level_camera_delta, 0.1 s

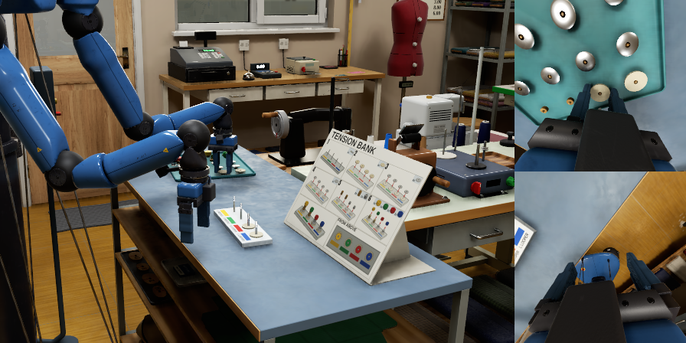R -139 550 1342, 0 100 0, -28 0 -96, 94. L -115 629 2100, 0 100 0, 97 0 -26, 35. Base. Camera 652, 0 29 96, 100 -1 0

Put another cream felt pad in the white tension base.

R500500500 L500497500500500500495 B500500500
